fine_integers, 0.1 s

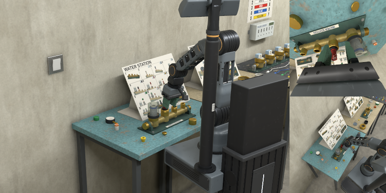R 370 25 130, 22 9 -97, -14 99 6, 41. Camera -1162 1212 885, 78 -53 -35, -56 -83 0
37016,2451,13021,-1873,29047,1086,4082

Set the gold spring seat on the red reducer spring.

34154,4851,10532,-1933,30180,1275,4257
